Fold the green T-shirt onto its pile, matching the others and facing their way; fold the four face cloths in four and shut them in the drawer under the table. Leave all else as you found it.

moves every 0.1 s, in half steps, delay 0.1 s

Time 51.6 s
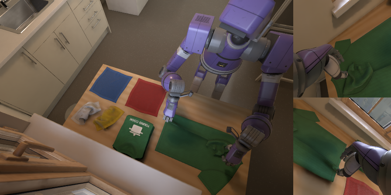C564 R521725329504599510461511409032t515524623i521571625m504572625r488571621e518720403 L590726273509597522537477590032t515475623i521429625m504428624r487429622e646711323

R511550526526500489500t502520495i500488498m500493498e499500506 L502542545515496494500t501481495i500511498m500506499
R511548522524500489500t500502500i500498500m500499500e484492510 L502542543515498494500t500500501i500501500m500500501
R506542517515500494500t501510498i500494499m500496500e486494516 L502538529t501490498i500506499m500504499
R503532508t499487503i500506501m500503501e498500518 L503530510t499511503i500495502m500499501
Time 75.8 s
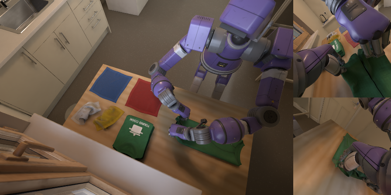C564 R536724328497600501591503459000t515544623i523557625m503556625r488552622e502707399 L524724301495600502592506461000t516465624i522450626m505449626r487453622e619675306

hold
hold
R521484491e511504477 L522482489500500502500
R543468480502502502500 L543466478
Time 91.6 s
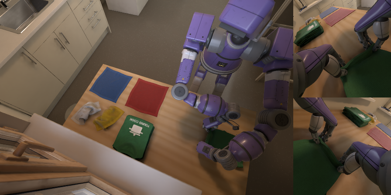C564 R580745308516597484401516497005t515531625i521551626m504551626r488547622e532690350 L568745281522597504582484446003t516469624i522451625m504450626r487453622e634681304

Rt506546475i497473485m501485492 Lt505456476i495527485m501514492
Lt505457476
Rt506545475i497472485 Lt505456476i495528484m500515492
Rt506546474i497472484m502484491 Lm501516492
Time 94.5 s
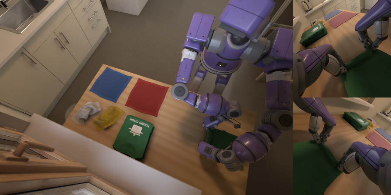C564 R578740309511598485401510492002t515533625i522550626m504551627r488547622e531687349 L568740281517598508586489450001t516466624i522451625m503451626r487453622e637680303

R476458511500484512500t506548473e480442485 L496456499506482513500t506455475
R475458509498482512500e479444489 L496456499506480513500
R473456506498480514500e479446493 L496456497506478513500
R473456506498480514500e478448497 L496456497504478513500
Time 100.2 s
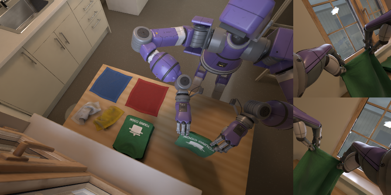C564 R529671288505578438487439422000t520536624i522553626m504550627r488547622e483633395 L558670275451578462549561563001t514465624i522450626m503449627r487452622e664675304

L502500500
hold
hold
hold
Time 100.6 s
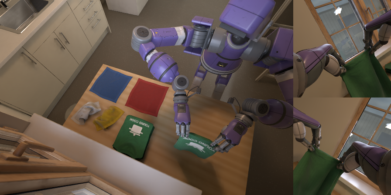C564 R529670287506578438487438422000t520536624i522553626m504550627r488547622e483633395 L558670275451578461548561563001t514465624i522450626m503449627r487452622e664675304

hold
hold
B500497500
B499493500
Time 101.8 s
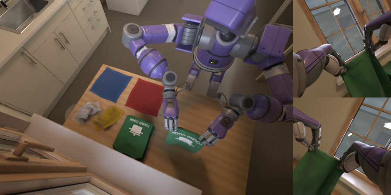C564 R515670295506578438487439422000t520536624i522553626m504550627r488547622e467633403 L543670283451578461548561563001t514465624i522450626m503449627r487452622e648675312

B497465500
B496464500
B496463500
B496462501
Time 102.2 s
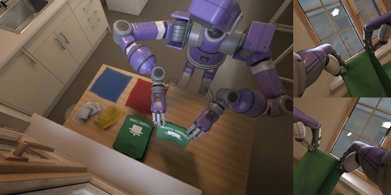C564 R501670303506578438487439422000t520536624i522553626m504550627r488547622e454633411 L530670290451578461548561563001t514465624i522450626m503449627r487452622e635675320

B496462501
B496461500
B496461500
B496463500
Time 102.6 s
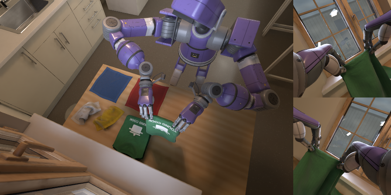C564 R489670310506578438487439422000t520536624i522553626m504550627r488547622e443633417 L518670297451578461548561563001t514465624i522450626m503449627r487452622e624675326

B496464500
B497465500
B497466500
B497469500
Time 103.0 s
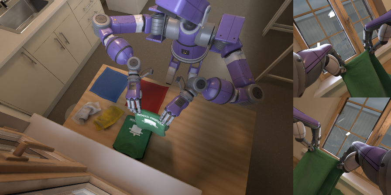C564 R473670318506578437487438422000t520536624i522553626m504550627r488547622e425633426 L502670306451578461548561563001t514465624i522450626m503449627r487452622e607675336

B497471500
B497475500
B498478500
B498481500
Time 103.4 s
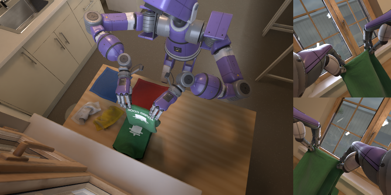C564 R462670325506578437487438422000t520536624i522553626m504550627r488547622e415633432 L491670312451578461548561563001t514465624i522450626m503449627r487452622e597675341

B499484500
B499487500
B499491500
B499495500
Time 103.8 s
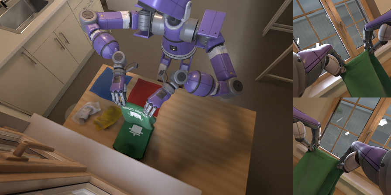C564 R457670327506578437487438422000t520536624i522553626m504550627r488547622e411633434 L486670315451578461548561563001t514465624i522450626m503449627r487452622e592675344

hold
hold
hold
hold
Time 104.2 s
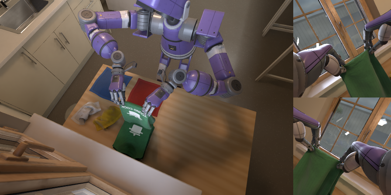C564 R456670328506578438487438422000t520536624i522553626m504550627r488547622e410633435 L485670316451578461548561563001t514465624i522450626m503449627r487452622e591675345

hold
hold
hold
hold
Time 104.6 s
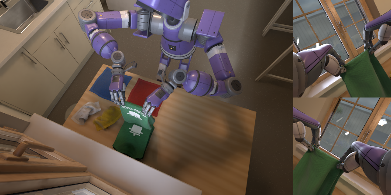C564 R456670328506578438487438422000t520536624i522553626m504550627r488547622e410633435 L485670316451578461548561563001t514465624i522450626m503449627r487452622e591675345

hold
hold
hold
L500500500
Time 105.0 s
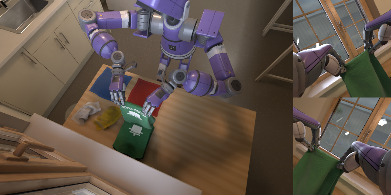C564 R456670328506578438487438422000t520536624i522553626m504550627r488547622e410633435 L485670316451578461548561563001t514465624i522450626m503449627r487452622e591675345

hold
hold
hold
R488500472 L488500472
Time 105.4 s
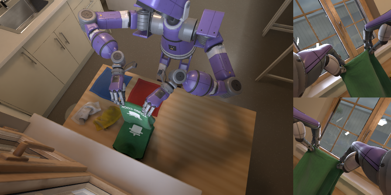C564 R456670328506578438487438422000t520536624i522553626m504550627r488547622e410633435 L485670316451578461548561563001t514465624i522450626m503449627r487452622e591675345

R475500444 L477500444
R471502433 L473502432
R471502433e516496460 L471502431
R471500435e518498456 L473500434
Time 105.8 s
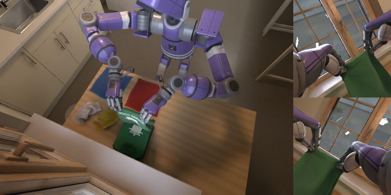C564 R451671317506578438487439422000t520536624i522553626m504550627r488547622e412633427 L480671304451578461548561563001t514465624i522450626m503449627r487452622e586674343

R471498433e518500458 L473500432
R471500433e520502456 L473500432
R469504433e522502457 L473502432
R472504440 L474502438
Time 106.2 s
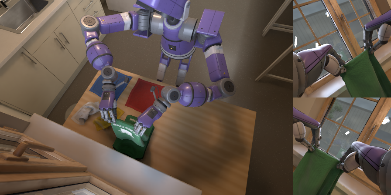C564 R445671302506578438487439422000t520536624i522553626m504550627r488547622e417633418 L474671290451578462548561563001t514465624i522450626m503449627r487452622e578672341

R475504446 L477504444
R477506448 L477508448
R475506448 L477508446
R475508448 L477508446e462480497
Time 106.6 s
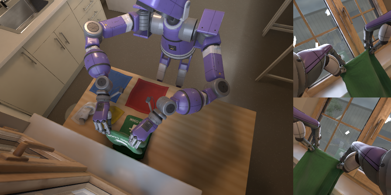C564 R440672290506578438488439422000t520536624i522553627m504550627r488547622e422635409 L469672278451578461548561563001t514465624i522450626m503449627r487452622e569669341

R479508451 L479506451
R483510461 L483510459
R486512472 L488512470
R487514476 L489516474
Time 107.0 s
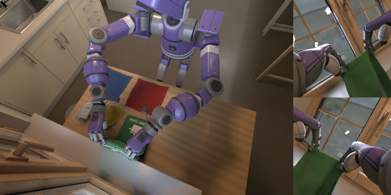C564 R435674280506578438487439422000t520536624i522553627m504550627r488547622e428638401 L465674268451578461548561563001t514465624i522450626m503449627r487452622e562666340

R489514478 L491514477
R494510487 L496510485
hold
hold
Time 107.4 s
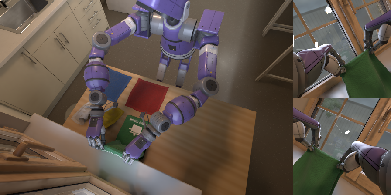C564 R434677277506578438487439422000t520536624i522553627m504550627r488547622e431640398 L463677264451578461548561563001t514465624i522450626m503449627r487452622e559665341

L500498500
hold
hold
hold
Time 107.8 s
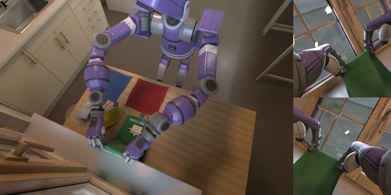C564 R434677277506578438487439422000t520536624i522553627m504550627r488547622e431640398 L463677264451578461548561563001t514465624i522450626m503449627r487452622e558665341

R500500502 L502500502
R503506510 L505506511
R507514519 L509514519
R511516526 L513516524
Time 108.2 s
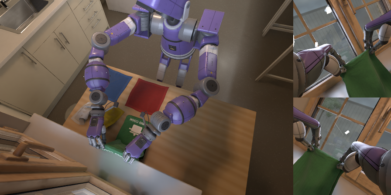C564 R435678279506578438487439422000t520536624i522553627m504550627r488547622e428642400 L464678266451578461548561563001t514465624i522450626m503449627r487452622e561668341

R513514526 L513514526
R511512526 L513514526
R511510524e483504520 L511512524
R511510526e483502520 L511510524
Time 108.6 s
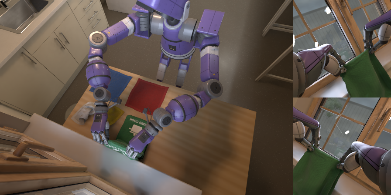C564 R437681284505578437487438422000t520536624i522553627m504550627r488547622e423644405 L466681272451578461548561563001t514465624i522450626m503449627r487452622e566672341

R511510526e483506520 L511508524
R511510524e485506518 L511510524
R509506521 L511506522
R509508521 L509508521
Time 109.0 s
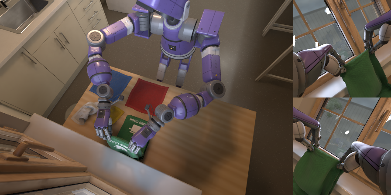C564 R439683289505578437487438422000t520536624i522553627m504550627r488547622e420645409 L469683277451578461548562563001t514465624i522450626m503449627r487452622e571676342

R507508521 L509508521
R507508519 L509506519
R509508521 L509508521
R509510521 L509512519
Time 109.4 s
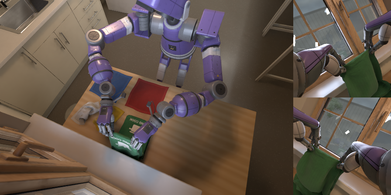C564 R441685294506578437487438422000t520536624i522553627m504550627r488547622e418647412 L471685281451578461548561563001t514465624i522450626m503449627r487452622e574679343

R509514521 L511514522
R507516521 L509516521
R509516521 L509514519e518508504
R509516521 L509516519
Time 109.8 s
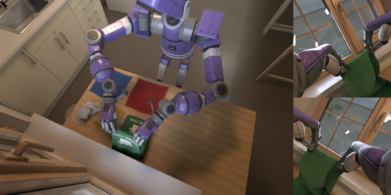C564 R443687298505578437487438422000t520536624i522553627m504550627r488547622e416649415 L472687286451578461548561563001t514465624i522450626m503449627r487452622e576681344

R509514519 L509514519
R505510511 L506510513
R501504504
hold
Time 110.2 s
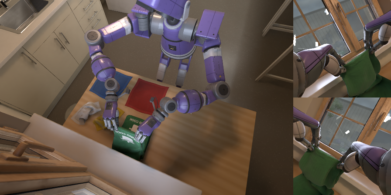C564 R445690301506578437487438422000t520536624i522553627m504550627r488547622e415651417 L474690289451578461548561563001t514465624i522450626m503449627r487452622e579683345

hold
R500488500 L500488500
R500478500e500480502 L500478500
R500472500e502472498 L500472500
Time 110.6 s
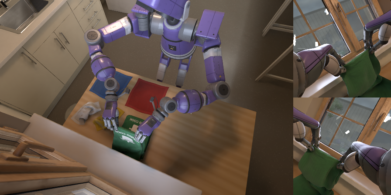C564 R444688301506578437487438422000t520536624i522553627m504550627r488547622e415649417 L474688289451578461548561563001t514465624i522450626m503449627r487452622e579682345

R500474500 L500474500
R500472500 L500472500
R500474502 L502474500
R501474506 L503474505
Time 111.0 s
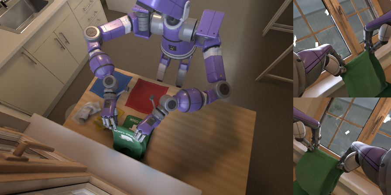C564 R445682301506578437487438422000t520536624i522553627m504550627r488547622e415644418 L474682289451578461548561563001t514465624i522450626m503449627r487452622e579679344

R503476508 L505474509
R503474510 L505474511
R505476511 L505476511
R505476511 L505478509
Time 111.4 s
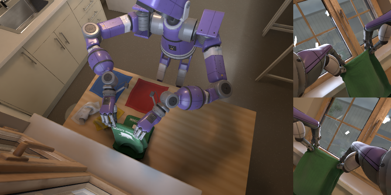C564 R445676303506578437487438422000t520536624i522553627m504550627r488547622e414641420 L475677291451578461548561563001t514465624i522450626m503449627r487452622e580677343

R505476511 L505476511
R504482513 L506480513
R506488515 L508488515e512490498
R506490517e496488512 L508492515
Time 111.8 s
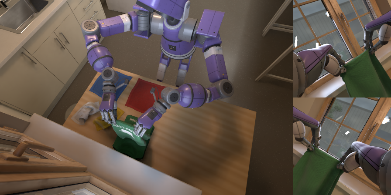C564 R447673306506578437487438422000t520536624i522553627m504550627r488547622e414638422 L476673294451578461548561563001t514465624i522450626m503449627r487452622e581675343

R506490517e496490512 L508492515
R506494513e495496509 L506492513
R505500511e497500506 L505498511
Re499500504 L503500506
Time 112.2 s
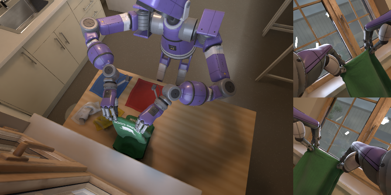C564 R448671309506578438487438422000t520536624i522553627m504550627r488547622e413637424 L477671297451578461548561563001t514465624i522450626m503449627r487452622e583674343

hold
hold
hold
R509500521 L509500519
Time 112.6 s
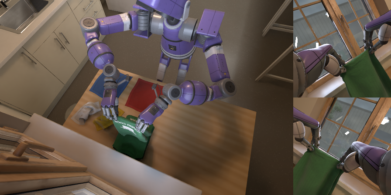C564 R448671309506578438487438422000t520536624i522553627m504550627r488547622e413637424 L477671297451578461548561563001t514465624i522450626m503449627r487452622e583675343

R517500541 L519500539
R521498549e492498531 L521500549
R517498537 L515500538
R492504483 L492504483
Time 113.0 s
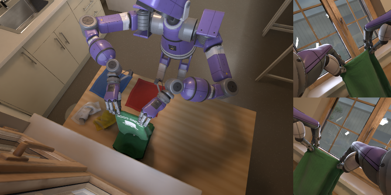C564 R452671318506578437487438422000t520536624i522553627m504550627r488547622e411637429 L481671306451578461548562563001t514465624i522450626m503449627r487452622e587676344

R466510425 L466508423
R452518392e529506433 L452516392
R454526397e532512430 L456526397e466494495
R472548438e519538452 L474550438e470508500
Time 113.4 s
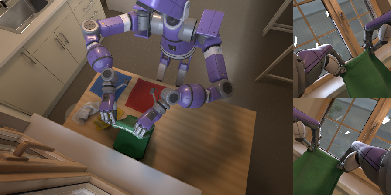C564 R444675299506578438487439422000t520536624i522553627m504550627r488547622e416639417 L473675287451578462548561563001t514465624i522450626m503449627r487452622e577675342

R492572483e500560484 L493570481
R504576513e492562503 L505574511
R510572528e488558514 L513570526
R513560534e487550520 L517560535
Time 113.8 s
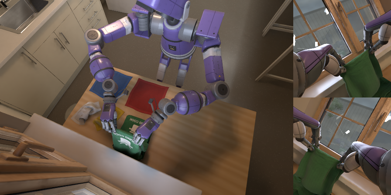C564 R444690300506578438487438422000t520536624i522553627m504550627r488547622e415651416 L473690287451578461548561563001t514465624i522450626m503449627r487452622e578683345

R517558537e489544521 L517560537
R511534526 L511534524
L503510508
L500502500
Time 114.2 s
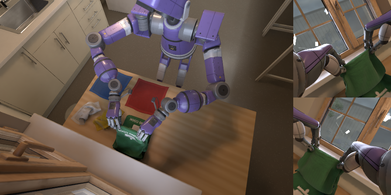C564 R446698305506578437487438422000t520536624i522553627m504550627r488547622e414657419 L475698292451578461548562563001t514465624i522450626m503449627r487452622e582688348

hold
hold
R498484498 L498484498
R497460494 L497460494
